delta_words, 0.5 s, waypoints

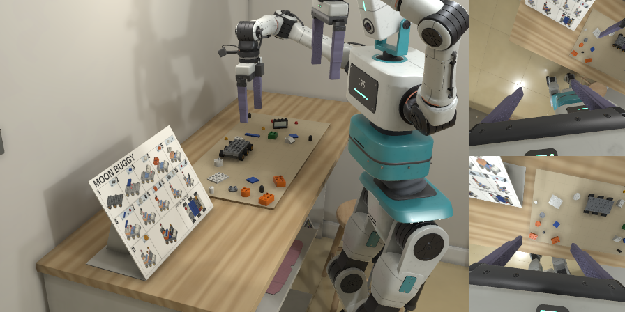R 55 636 1714, 5 100 -3, 35 1 94, 128. L 229 393 1387, 0 100 0, -19 0 98, 128. Base. Camera 923, 0 42 91, 100 0 0

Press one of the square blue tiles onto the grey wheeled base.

R left 12 down 151 away 76 tipaway 2 cw 29 tipleft 3 L right 0
